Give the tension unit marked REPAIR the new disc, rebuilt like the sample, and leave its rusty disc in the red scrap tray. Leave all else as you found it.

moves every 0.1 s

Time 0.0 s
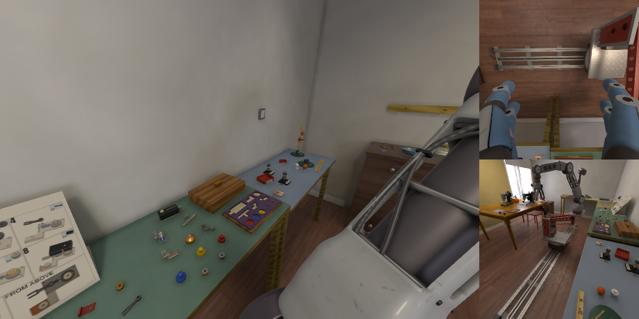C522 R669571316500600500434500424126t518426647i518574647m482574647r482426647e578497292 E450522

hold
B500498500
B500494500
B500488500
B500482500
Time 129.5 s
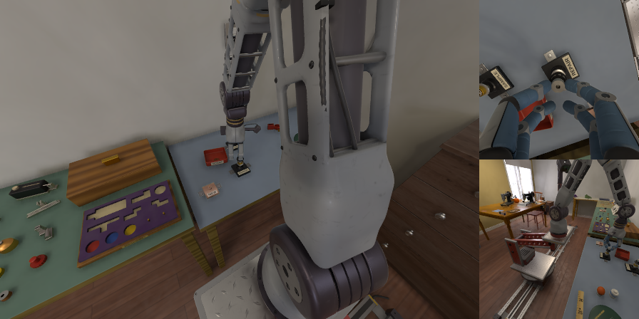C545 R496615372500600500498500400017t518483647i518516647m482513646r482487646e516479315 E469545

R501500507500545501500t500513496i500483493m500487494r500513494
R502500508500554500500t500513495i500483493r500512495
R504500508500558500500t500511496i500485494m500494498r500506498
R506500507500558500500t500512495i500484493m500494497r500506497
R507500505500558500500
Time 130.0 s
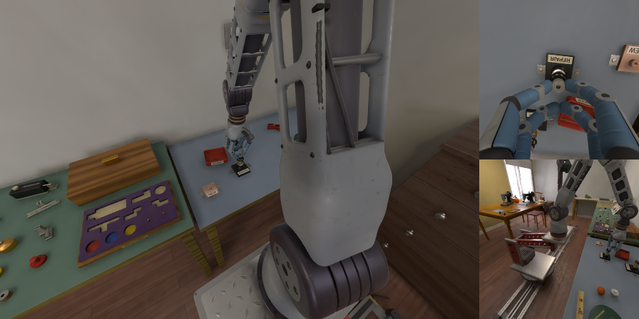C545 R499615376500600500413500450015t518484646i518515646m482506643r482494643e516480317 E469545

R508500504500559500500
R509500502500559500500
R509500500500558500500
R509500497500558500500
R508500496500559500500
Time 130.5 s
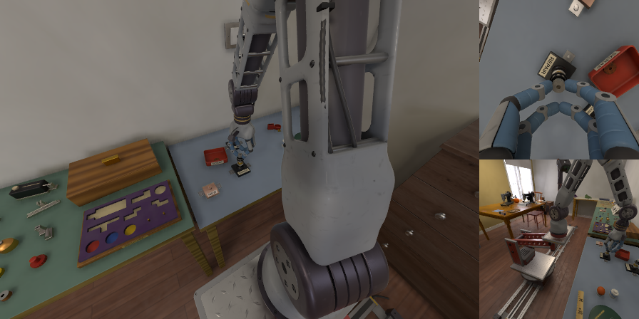C545 R503615376500600500416500555015t518485646i518515646m482506643r482494643e518479317 E469545

R507500494500559501500
R506500493500558501500
R504500492500558500500
R502500491500558500500
R500500491500558500500
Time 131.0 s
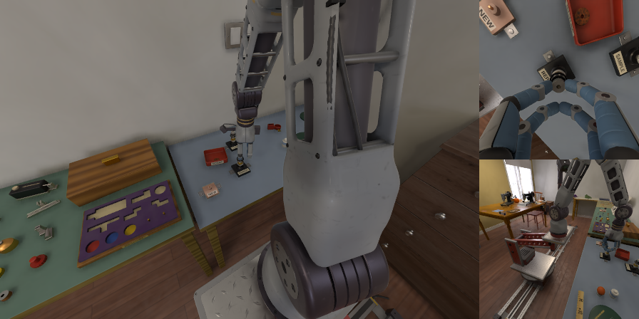C545 R505615372500600500511500599014t518485646i518515646m482506643r482494643e520478315 E469545

R498500491500559500500
R496500492500559500500
R495500493500558500500
R493500494500558501500
R492500496500559501500
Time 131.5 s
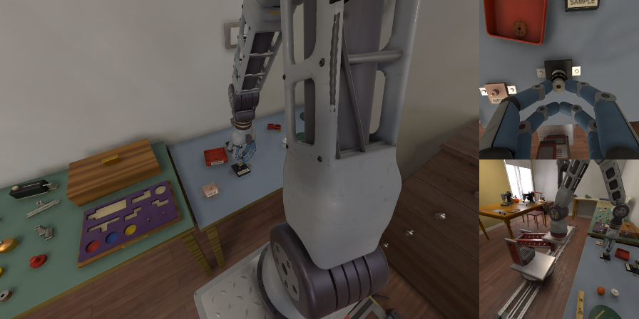C545 R503615368500600500594500535014t518485646i518515646m482506643r482494643e519477312 E469545

R491500498500559500500
R491500499500559500500
R491500501500558500500
R492500503500557500500
R494500504500550501500
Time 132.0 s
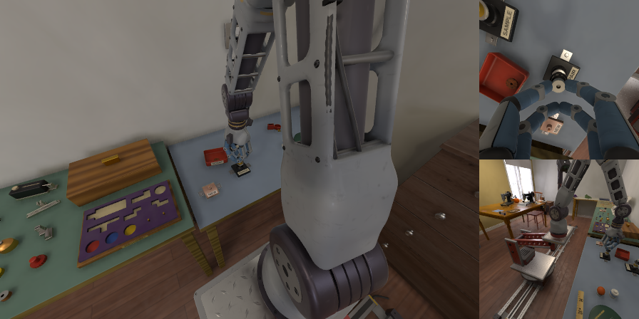C545 R498615369500600500575500434014t518484646i518515646m482506643r482494643e516478313 E469545

R496500504500539501500
R498500502500522500500
Rt500509497i499486495m500496499r500503499
R500500500500501500500t500506498i499491497m500501501r500499501
Rt500507497i499489496m500499500r500501500
Rt500504498i500494498m500501500r500499500
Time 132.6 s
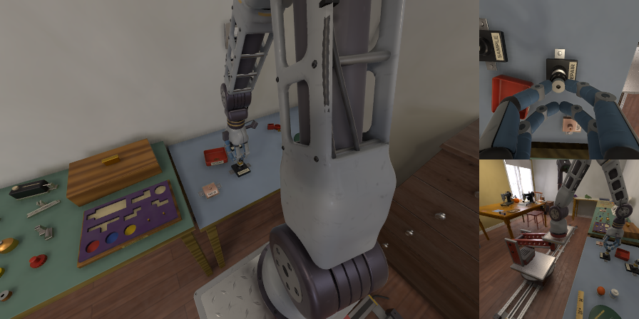C545 R497615370500600500554500416015t518484647i518515646m482507644r482493644e516478313 E469545

R500499499500497500500t500502500i500498500m500500499r500500499
R500499499500492500500t500500501i500501500
R502499498500481500500t500499500
R504500496500468500500m500501500r500499500
R506500496500456500500t500499499i500500499
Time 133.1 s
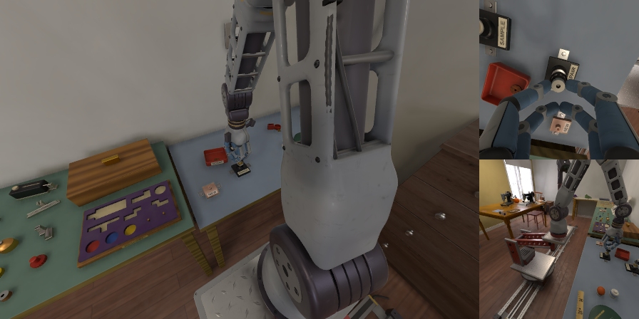C545 R498615369500600500576500435019t518482647i518517647m482507643r482492643e517478313 E469545

R507500497500447500500t500498499i500503499m500503500r500497500
R508500498500443500500t500497500i500504500m500504501r500496501
R509500499500442499500t500498500i500503500
R509500502500442499500m500507502r500493502
R508500504500442500500m500508502r500493502
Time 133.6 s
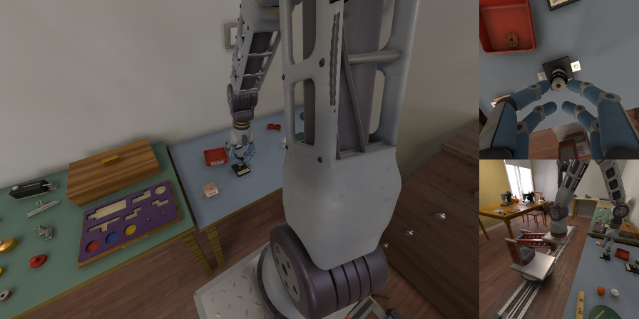C545 R503615368500600500594500533025t518479646i518520646m482512644r482488644e518477312 E469545

R507500505500442500500m500507502r500493502
R506499506500442500500m500505501
R504500508500442500500m500503501r500497501
R503500509500442500500
R501500509500442500500
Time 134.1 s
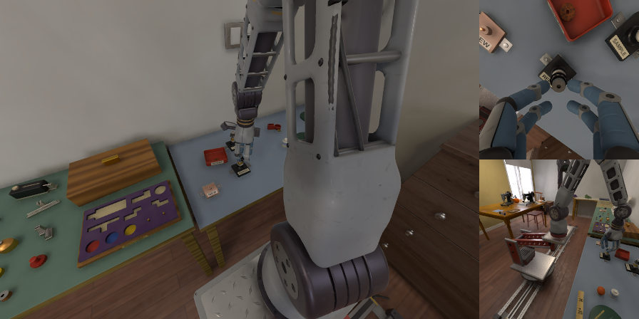C545 R505615372500600500514500599025t518479646i518520646m482520646r482480646e520478314 E469545

R499500509500442500500
R496500508500442499500
R495499508500442499500
R494500506500442500500
R493500505500442500500
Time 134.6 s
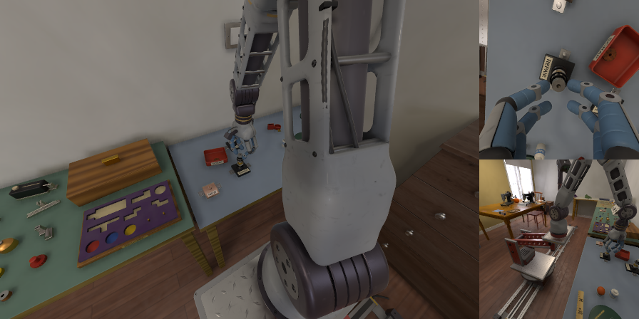C545 R504615376500600500418500558025t518479646i518520646m482520646r482480646e519479317 E469545

R491500503500442500500
R491500501500442500500
R491500499500442500500
R491500497500443500500
R492500495500443500500
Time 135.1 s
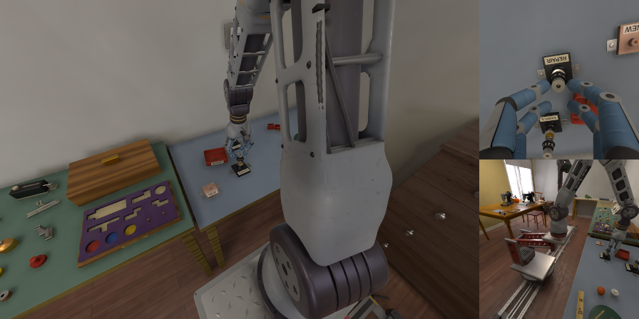C545 R499615376500600500411500454025t518479646i518520646m482520646r482480646e516480317 E469545

R494500494500442500500
R495500492500442500500
R497500492500444500500t500501500i500499500m500499500r500501500
R499499493500451500500t500505500i500496500m500496500r500504500
R500500494500461500500
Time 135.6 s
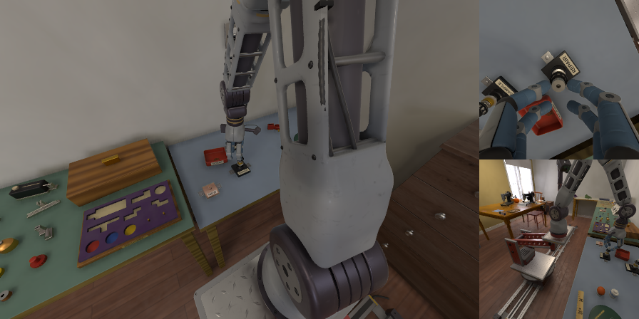C545 R496614373500600500494500400022t518481646i518519646m482519646r482481646e516479315 E469545

R500500496500478500500t500505500i500496500m500495500r500504500
R500500499500495500500t500499500i500496500m500495500r500504500
R500500502500515500500t500499500i500499500r500504500
R500500505500531500500t500505498i500495498m500496498r500504498
R501500507500545500500t500511496i500490496m500491496r500509496
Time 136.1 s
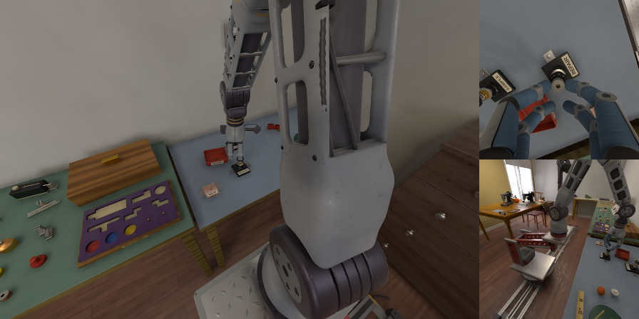C545 R496614373500600500490500400018t518482647i518516646m482513646r482487646e516479315 E469545

R502500508500554500500t500513495i500484493m500487494r500513494
R504500508500558500500
R506500507500558500500t500508497i500489496m500497499r500502499
R507500505500558500500t500509497i500488496m500497499r500503499
R508500504500559500500t500510496i500486494m500495498r500505498
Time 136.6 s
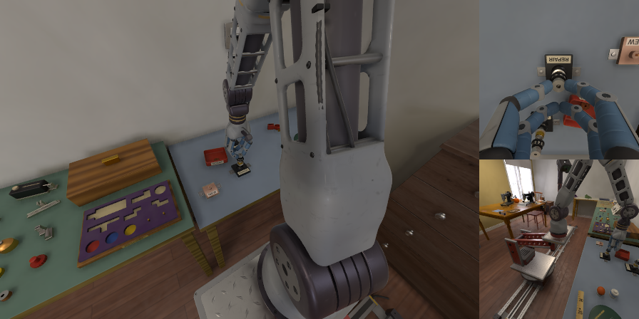C545 R499615376500600500408500460015t518484646i518515646m482506643r482493643e516480317 E469545

R509500502500559500500t500512496i500484494m500493497r500507497
R509500500500558500500
R509500498500558500500
R508500496500559500500
R507500494501559500500
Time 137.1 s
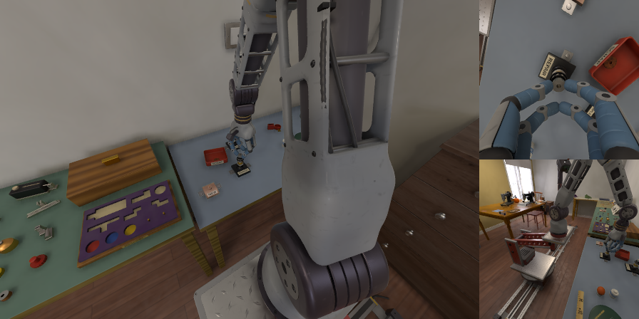C545 R504615376500600500423500564014t518485647i518515646m482506643r482494643e519479317 E469545

R505500493501558500500
R504500492500558500500
R502500491500559500500
R500500491500559500500
R498501491500558501500
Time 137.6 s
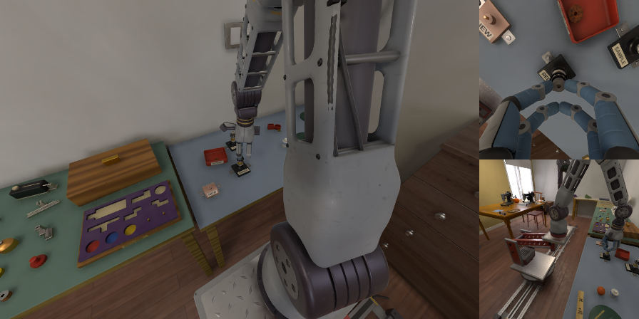C545 R505615371501600500522500597014t518485647i518515646m482506643r482494643e519478314 E469545

R496501492500558501500
R495500493500559500500
R493500494500559500500
R492500496500558500500
R492500498499558500500
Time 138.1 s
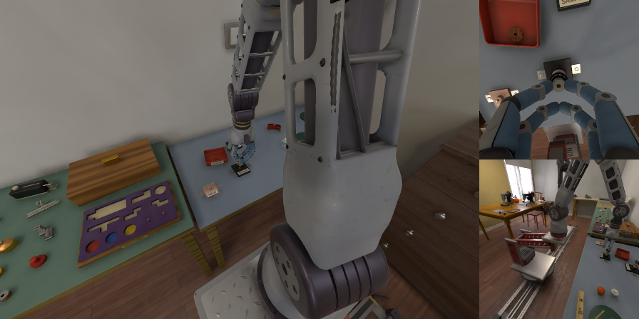C545 R502615368500600500597500524014t518485647i518515646m482506643r482494643e518477312 E469545

R491501500500559500500
R491501501500559500500
R492500503500557500500
R494500504500549500500
R496501504500539500500
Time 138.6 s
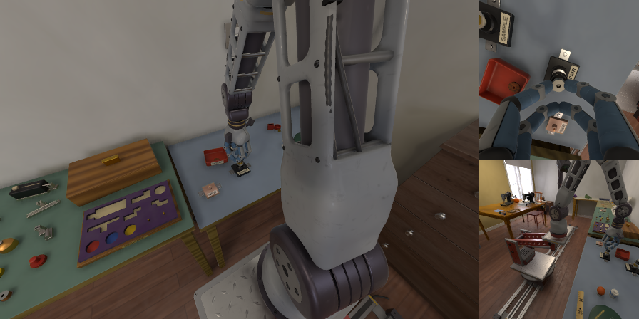C545 R498615369500600500570500428014t518485647i518515646m482506643r482494643e516478313 E469545

R498500502500522501500
R499500500500508500500t500508497i500489496m500498500r500502500
Rt500509497i500487495m500497499r500503499
Rt500511496i500486494m500495498r500505498
R500500500500499501500t500509497i500489496r500505498
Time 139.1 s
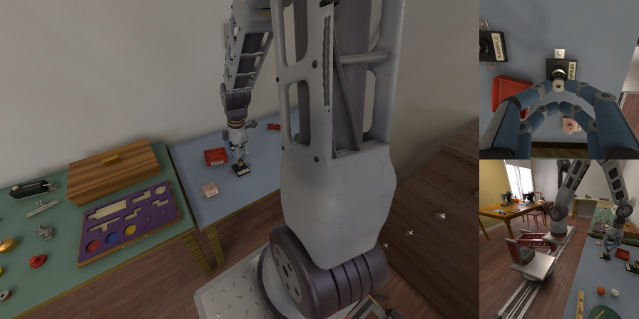C545 R497615370500600500554500416015t518484647i518515646m482506644r482493643e516478313 E469545

R500500500500497500500t500503499i500496499m500498499r500502499
R501500499500493500500t500499500i500501500m500501500r500499500
R502500497500482500500
R503500496500469500500t500499500i500501500m500501500r500499500
R505500496500456500500t500499500m500501500r500498500
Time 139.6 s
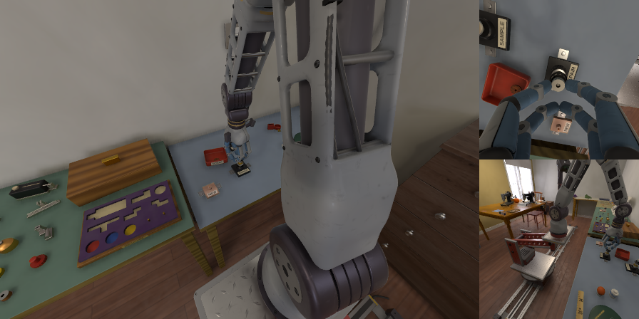C545 R498615369500600500575500434018t518482647i518516647m482507644r482492644e516477313 E469545

R507500497500448500500t500497500i500503500m500503500r500497500
R509500498500444500500t500495499i500505499m500509501r500492501
R509500500500443500500t500497499m500510502r500491502
R509500502500444500500t500500499i500502500m500509502r500492502
R508500503500444499500t500501500m500506502r500494502
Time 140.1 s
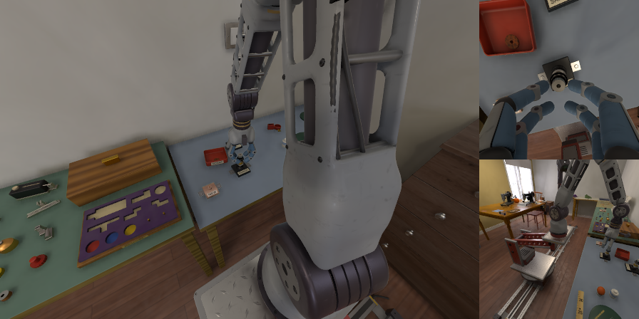C545 R502615368500600500595500530027t518478646i518521646m482517645r482483645e519477312 E469545

R507500505500443499500
R506500506500443500500
R505500507500443500500
R503499508500445500500t500501500i500499500m500498500r500501500
R501500508500452500500t500505500i500495500m500495500r500504500
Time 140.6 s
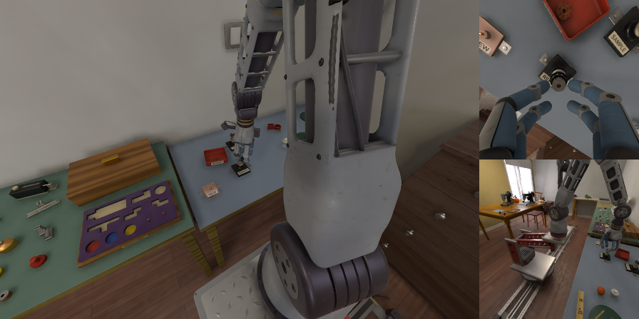C545 R505614372500600500520500598026t518479646i518521646m482520647r482480646e520478314 E469545

R500500506500462500500
R500500503500479500500t500505500i500495500m500495500r500504500
R500500501500493500500t500505500i500495500m500496500r500504500
Rt500499500i500501500r500504500
Rt500505498i500493497m500494497r500506498
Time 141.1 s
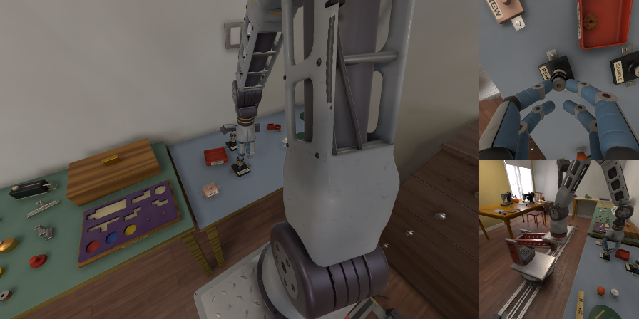C545 R506615373500600500484500599017t518484647i518517647m482513647r482486646e520478315 E469545

R500500500500503500500t500510496i500485494m500487494r500512495
R500500498500515500500t500514494i500480491m500483491r500516492
R500500495500530500500i500481492m500487494
R499500493500544500500t500515494i500480492m500489495r500511495
R498500492500553500500
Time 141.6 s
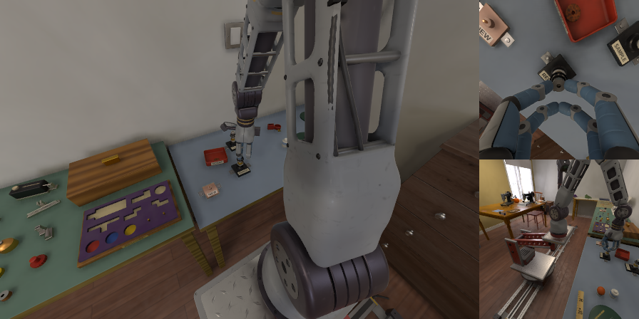C545 R505615371500600500526500597014t518485646i518515646m482505643r482493643e520478314 E469545

R496500492500557500500
R494500493500558500500
R493500495500558500500
R492500496500558500500
R491500498500558500500
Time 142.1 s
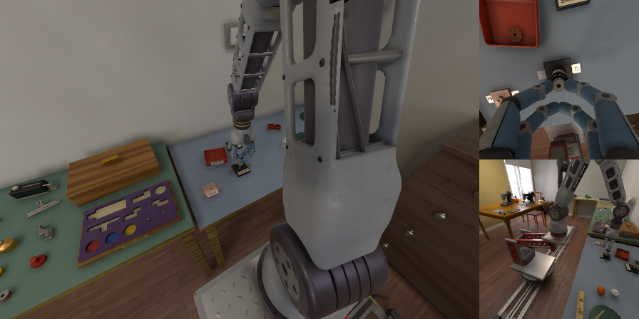C545 R502615368500600500597500523014t518485646i518515646m482505643r482493643e518477312 E469545

R491500500500558500500
R492500502500558500500
R493500504500556500500
R494500504500549500500
R496500504500538500500
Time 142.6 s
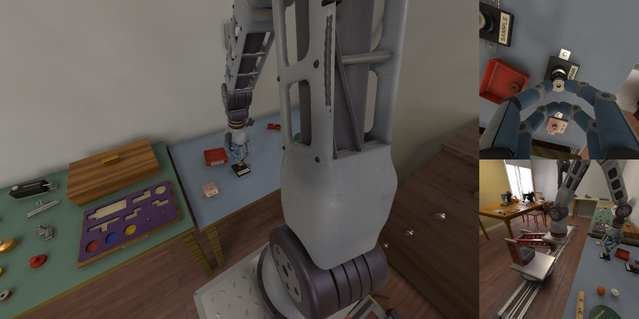C545 R498615369500600500569500428014t518485647i518515646m482505643r482493643e516478313 E469545

R498500502500522500500
hold
hold
hold
R500500500500497500500t500508498i500490497m500495498r500505498
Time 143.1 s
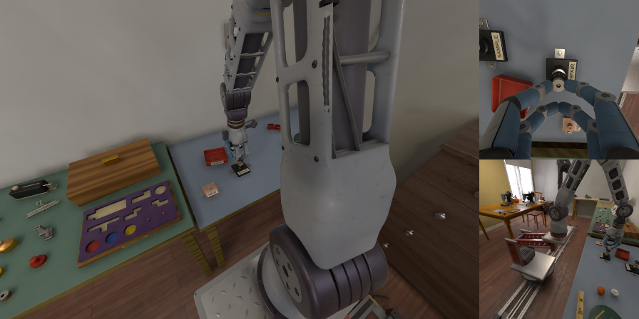C545 R497615370500600500554500416014t518485647i518515646m482505643r482493643e516478313 E469545

R501500499500493500500t500501500i500499500m500499500r500501500
R502500498500482500500t500499500i500501500m500501500r500499500
R504500497500470500500
R506500496500458500500t500499499i500500499m500501499r500499499
R507500496500450500500i500501500m500501500
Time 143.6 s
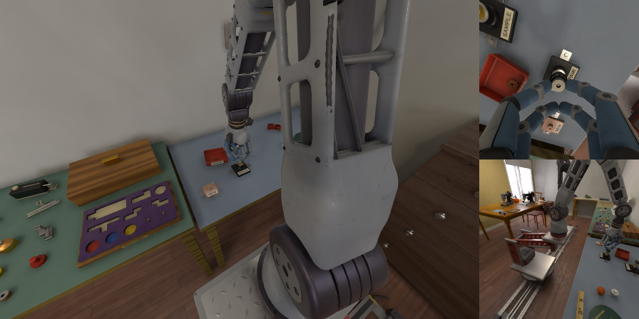C545 R499615369500600500585500448018t518482647i518517647m482506643r482492644e517477312 E469545

R508500498500446500500t500496499i500504499m500505500r500495500
R508500499500445500500t500495500i500505500m500510502r500492502
R508500501500445500500t500496500i500504500m500511503r500491503
R508500503500445500500t500500501i500501501m500509503r500493503
R508500505500445500500t500502500r500495501
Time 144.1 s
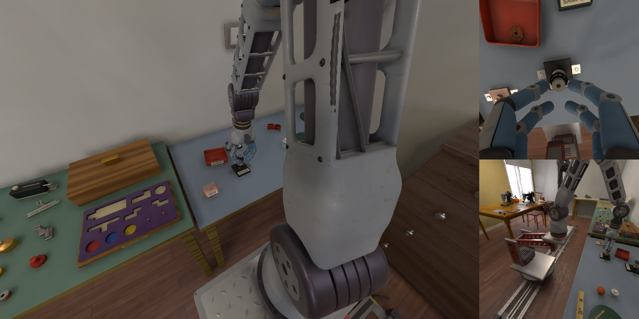C545 R503615369500600500589500546028t518478647i518521646m482517646r482483646e519477312 E469545

R506500505500445500500i500499500m500503501r500497501
R504500506500445500500
R504500508500446500500
R502500509500446499500m500501500
R500500509500445499500
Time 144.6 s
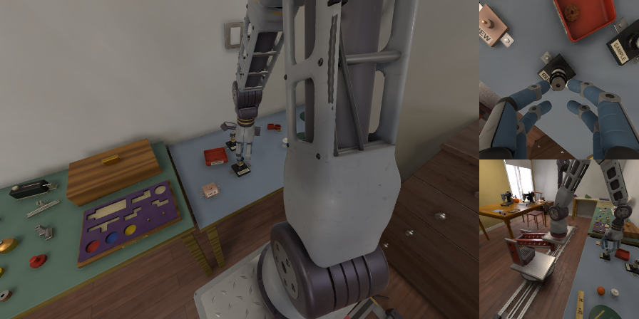C545 R506615372500600500507500600025t518480646i518520647m482520646r482480647e520478314 E469545

R498500508500445500500
R497500508500447500500t500501500i500498500m500498500r500502500
R496500506500454500500t500505500i500495500m500495500r500505500
R496500504500463500500r500505500
R498500502500479500500t500505500i500495500m500495500r500505500
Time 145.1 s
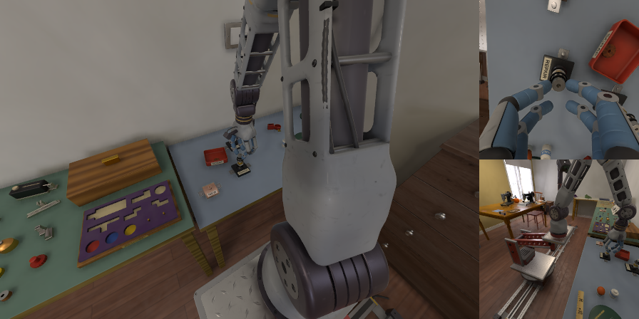C545 R504615376500600500426500567018t518483647i518517647m482517647r482483647e519479317 E469545

Rt500499500i500499500m500495500r500505500
Rt500505498i500493497m500494498r500507497
Rt500510496i500485494m500488495r500513494
R500500500500502500500t500515494i500480491m500484492r500517491
R502500498500514500500r500513494
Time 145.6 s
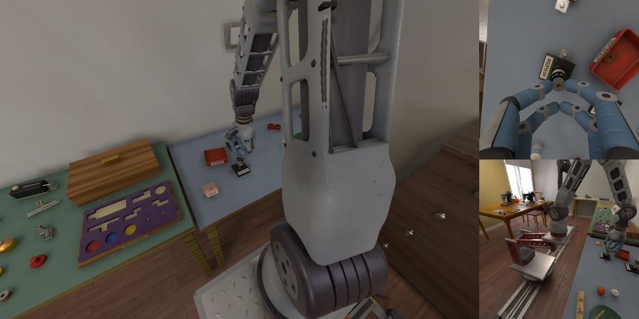C545 R504615376500600500423500563015t518485646i518515646m482507643r482495643e519479317 E469545

R503500496500529500500t500514494i500480492m500489495
R504499495500543500500
R504500493500551500500
R502500492500555500500
R500500491500556500500
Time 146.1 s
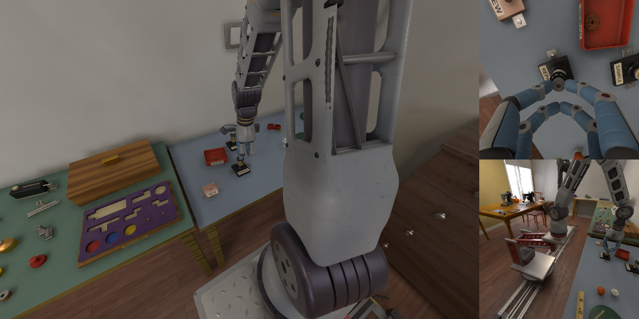C545 R506615373500600500492500600014t518485646i518515646m482506643r482495643e520478315 E469545

R499500492500556500500
R497500492500555500500
R495500493500555500500
R494500494500556500500
R493500495500556500500
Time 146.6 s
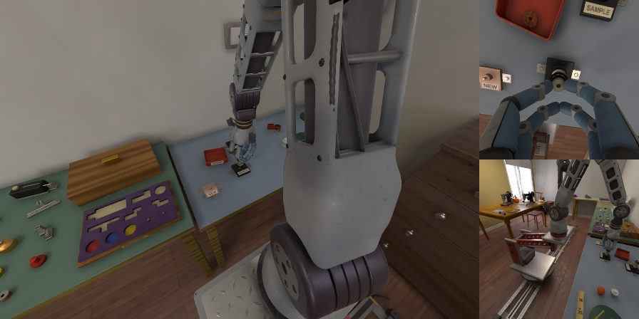C545 R504615369500600499582500557014t518485646i518515646m482506643r482495643e519477313 E469545

R492500497500556500500
R492500499500556500500
R492500500500556500500
R492500502500555500500
R492500504500554500500
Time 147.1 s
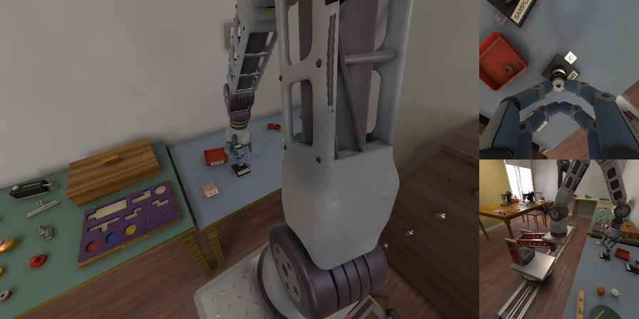C545 R499615368500600499590500457014t518485646i518515646m482506643r482495643e517477313 E469545

R494500504501547500500
R496500504501537500500
R498500502500521500500
hold
R500500500500501500500
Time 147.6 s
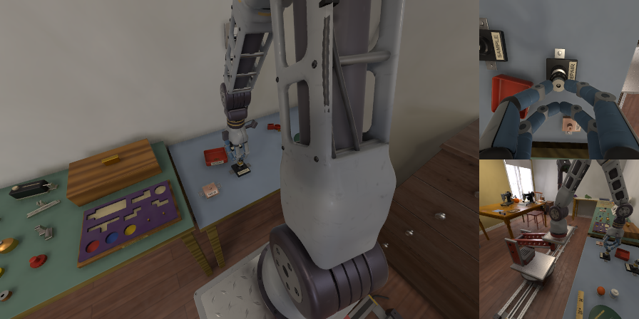C545 R497615370500600500554500416014t518485646i518515646m482506643r482495643e516478313 E469545

hold
Rt500511496i500485494m500492497r500508497
R501500499500497500500t500504499i500495498m500497499r500503499
R501499499500492500500t500499500i500501500m500501500r500499500
R502500498500482500500
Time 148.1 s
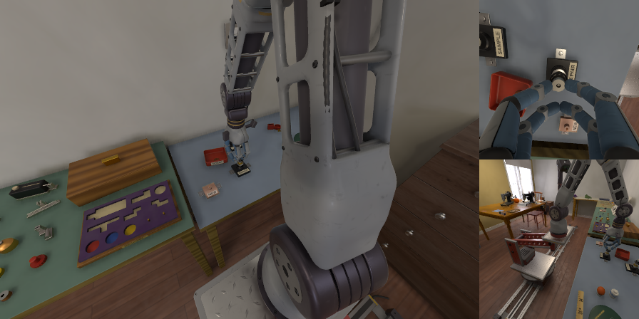C545 R497615370500600500562500421017t518483647i518516647m482508644r482494643e516478313 E469545

R503500497500472500500
R505500496500461500500t500499500i500501500m500501500r500499500
R507500496500453500500t500497500i500503500m500503500r500497500
R508500498500449500500t500496500i500504500m500503500r500496500
R508500499500448500500m500503500r500497500
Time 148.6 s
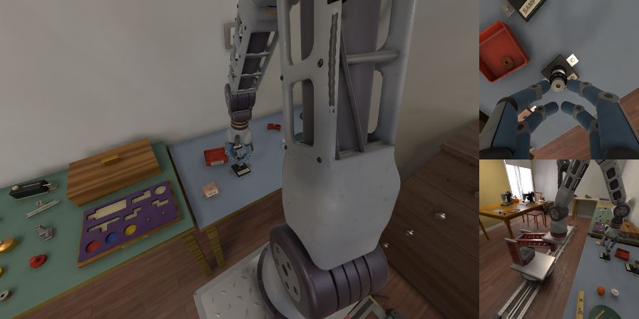C545 R501615368500600500600500491024t518479647i518520647m482510644r482490643e518477312 E469545

R508500501500448500500t500499500m500506502r500493502
R507499502500448500500t500501500m500508502r500492503
R507499504500449500500t500501500m500507502r500492503
R507500505500449500500m500505502
R505500506500448499500m500503501r500497501
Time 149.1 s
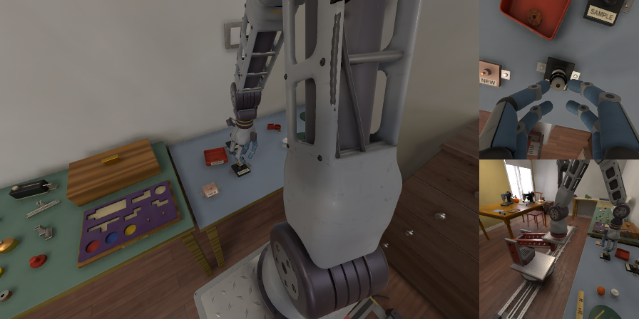C545 R505615370500600500563500577025t518480647i518521647m482519646r482482646e519477313 E469545

R504500507500448499500r500498500
R502500507500448500500
R501500508500450500500t500502500i500498500m500498500r500502500
R500500507500457500500t500505500i500495500m500495500r500504500
R500500505500466500500t500505500i500495500
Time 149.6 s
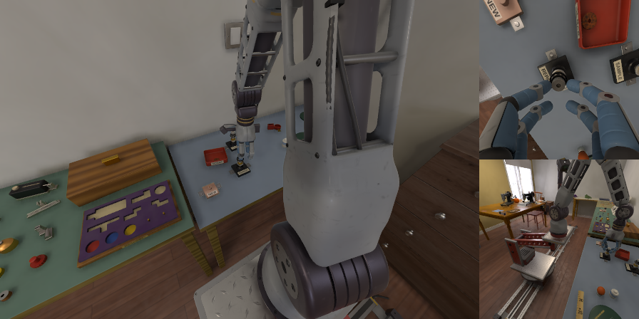C545 R505615373500600500480500598020t518483647i518518647m482517647r482483646e520478315 E469545

R499500503500480500500t500505500i500494500m500495500r500505500
Rt501500500i500495500m500496500r500505500
Rt500504498i500494497m500496498r500504498
Rt500510496i500488495m500489495r500510496
R500500500500503500500t500515493i500481491m500483492r500515492
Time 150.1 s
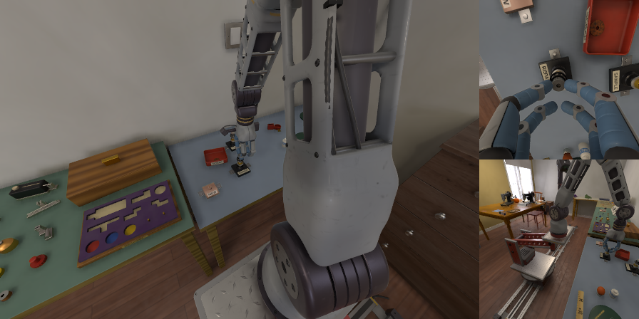C545 R505615374500600500469500595015t518484647i518515646m482508644r482492644e519478315 E469545

R501500498500514500500r500514493
R501500496500527500500t500515494i500480492r500511495
R500499494500540500500r500510496
R499499492500549500500
R498500492500552500500
